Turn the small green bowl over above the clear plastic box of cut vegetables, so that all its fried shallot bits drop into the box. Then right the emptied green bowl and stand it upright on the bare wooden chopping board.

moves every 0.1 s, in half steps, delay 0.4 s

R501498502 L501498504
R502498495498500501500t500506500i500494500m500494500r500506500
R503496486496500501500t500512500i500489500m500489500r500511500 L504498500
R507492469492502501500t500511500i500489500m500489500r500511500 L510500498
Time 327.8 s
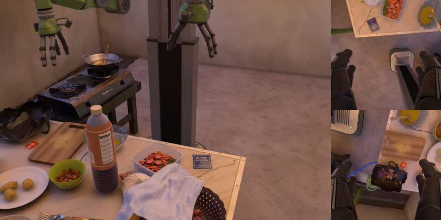C529 R388606545506600493496494400126t518426647i518574647m482574647r482426647e418562617 L517587507496600498410497542126t518574647i518426647m482426647r482574647e528551580

R511490451490502502500t500509499i500490499m500490499r500511499e499502485 L516500496e505510490
R514486441488502502500t500506500i500489500m500489500r500511500 L520498497
R518482440486502503500t500505500i500489500m500489500r500511500 L526498494
R518480442484502504500t500506500i500488500m500488500r500512500 L529498493
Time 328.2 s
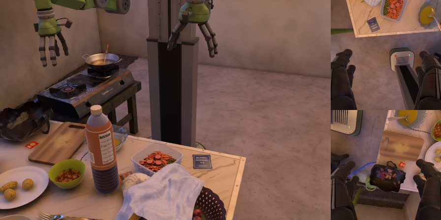C529 R389606541506599491495491401111t518437647i518564647m482564647r482436647e418563615 L518587507496600499409497542126t518574647i518426647m482426647r482574647e528551580

R521482443484502504500t500507500i500489500m500489500r500511500 L533498492
R521480443486502503500t500508500i500489500m500489500r500511500 L535498491
R521480443485500501500t500508500i500488500m500488500r500512500 L537498490
R521480443484500502500t500508500i500488500m500488500r500512500 L539498489
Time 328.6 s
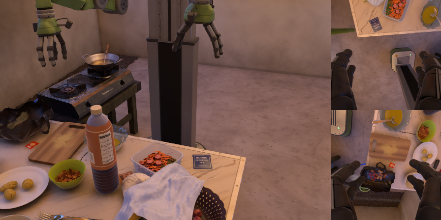C529 R392603528504598482494482402091t518444647i518551647m482551647r482449647e418562609 L523587505496600499409497542126t518574647i518426647m482426647r482574647e530552578

R522480445484502504500t500509500i500488500m500488500r500512500 L539498489
R523480444486502503500t500509500i500488500m500488500r500512500 L541498489
R523480444485502501500t500510500i500488500m500488500r500512500 L541500489
R523480444484502504500t500512500i500494500m500494500r500506500 L541498489
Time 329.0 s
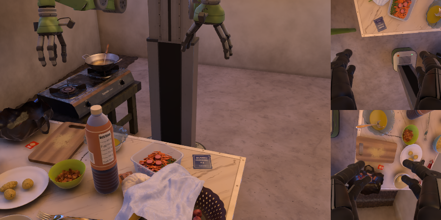C529 R397599515502596472494472404067t518454647i518537647m482537647r482463647e420562602 L531587502496600499410497542126t518574647i518426647m482426647r482574647e533552576

R524480446484502504500t500512500i500494500m500494500r500506500 L539498489
R524480446484502504500t500512500i500496500m500496500 L537496490
R524482446485502501500t500503499i500492498m500492498r500508498 L535498491
R526482445485502501500t500511496i500480493m500480493r500520493 L531498492
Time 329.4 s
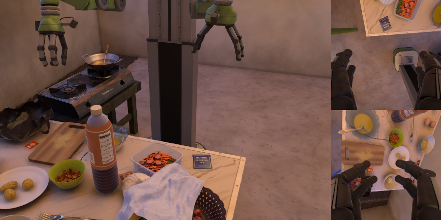C529 R402595502499593463493463407042t518466647i518524647m482524647r482476647e422560596 L539587499496600499409497542126t518574647i518426647m482426647r482574647e537551573

R526484445486502503500t500502500i500499500m500499500r500501500 L527498492
R524490446486502503500t500508499i500493498m500493498r500507498 L524498495
R523496448486502503500t500499502i500510503m500510503r500490503 L520498497
R520502462488500502500 L513498499
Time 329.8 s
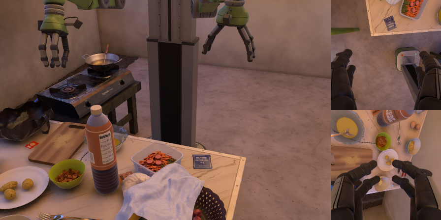C529 R408591489497589454492454412023t518477646i518516645m482516645r482485645e425557591 L547587496496600499410497542126t518574647i518426647m482426647r482574647e541550570

R511506479490500502500i500508502m500508502r500492502 L509496501
R503506492 L503496503
hold
hold
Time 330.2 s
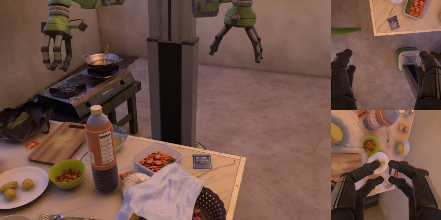C529 R413590477495584447492446416020t518481646i518517645m482517645r482483645e428554586 L552587494496600499410497542126t518574647i518426647m482426647r482574647e543550568

hold
hold
hold
hold
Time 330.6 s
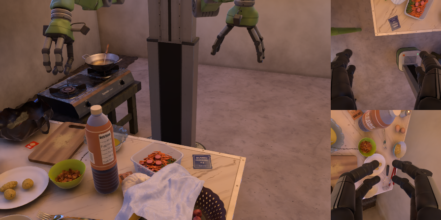C529 R414591476495583445492444417024t518480647i518520646m482520646r482480646e429555585 L552587494496600499409497542126t518574647i518426647m482426647r482574647e543550568

R498498507 L498496507
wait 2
L498498505
R498498505
hold
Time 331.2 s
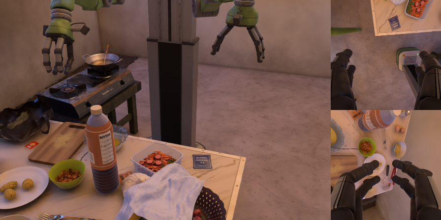C529 R414591476495583445492444417024t518480647i518520646m482520646r482480646e429556586 L553587495496600499409497542126t518574647i518426647m482426647r482574647e543550568

R500502504e499494496 L499502503e499514492
R500510504e500500500 L500508504e500520494
R500520504e500514500 L498518505e499526496
R498528505e499528498 L497526503e499530496
R498536505e499536498 L497536503e500540494
R500544504e499542496 L499542503e500546494
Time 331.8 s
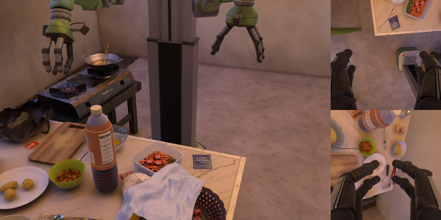C529 R413591476495583445492444417024t518480647i518520646m482520646r482480646e428556586 L552588495496600499410497542126t518574647i518426647m482426647r482574647e543552568

R500550504e499548496 L499548503e500552496
R500556504e499552498 L500556504e500558496
R500554504e499550498 L500556504e499558496
R500552504e499548498 L500552504e499554496
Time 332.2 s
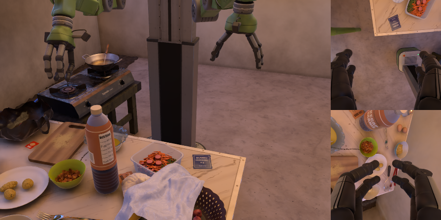C529 R413599476495583445492444417024t518480647i518520646m482520646r482480646e428564586 L552595495496600499409497542126t518574647i518426647m482426647r482574647e543560568

R500546504e499544496 L498544505e499548496
R498542505e499542496 L498542505e499546496
R498542505e499540496 L499542503e500544496
R498540505e499538496 L499540503e500542496
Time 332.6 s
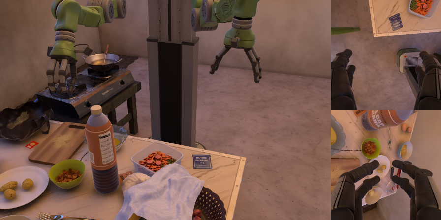C529 R414611476495583445492444417024t518480647i518520646m482520646r482480646e429576586 L552607495496600499409497542126t518574647i518426647m482426647r482574647e543572568

R500542504e499538498 L500540504e499544496
R499540503e499538496 L498540505e499544496
R500542504e499540496 L500542504e499544496
R500538504e499538498 L499538503e500542496
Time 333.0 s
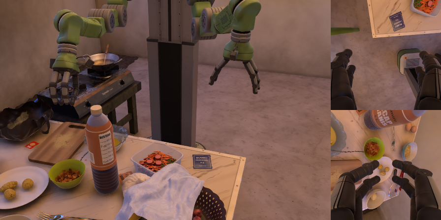C529 R413620476495583445492444417024t518480647i518520646m482520646r482480646e428585586 L552616495496600499409497542126t518574647i518426647m482426647r482574647e543581568

R500538504e499536498 L499536503e500540496
R499536503e499534496 L497534503e499538496
R500536504e499534496 L498536505e499538496
R500534504e499534498 L500536504e500538496
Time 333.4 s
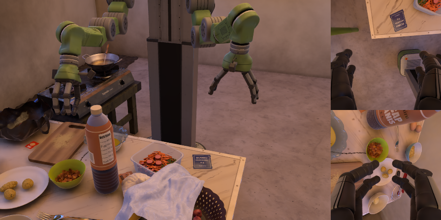C529 R413630476495583445492444417024t518480647i518520646m482520646r482480646e428594586 L552626495496600499409497542126t518574647i518426647m482426647r482574647e543591568

R500534504e499532498 L499534503e500538496
R499534503e499532496 L499532503e500536496
R499536503e499534496 L499534503e499538496
R498536505e499536498 L500536504e499540496
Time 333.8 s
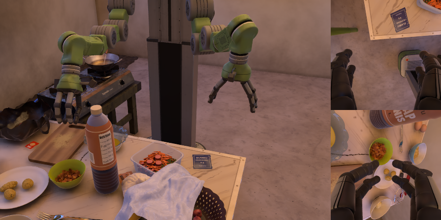C529 R413638476495583445492444417024t518480647i518520646m482520646r482480646e429602586 L552634495496600499409497542126t518574647i518426647m482426647r482574647e543599568

R498536505e499534498 L499536503e499538496
R499532503e499532498 L499532503e499536496
R500534504e499532498 L498532505e499536496
R500530504e499530498 L498530505e499534496
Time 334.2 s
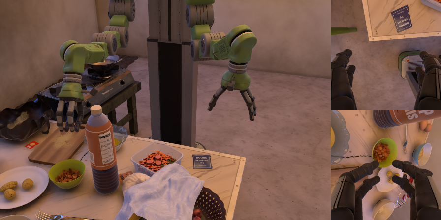C529 R414646476495583445492444417024t518480647i518520646m482520646r482480646e428610586 L552642495496600499409497542126t518574647i518426647m482426647r482574647e543607568

R500530504e499530498 L499530503e499534496
R499532503e499530496 L499530503e500534496
R499530503e499528496 L499528503e500532496
R499522503e500526496 L499522503e500528496
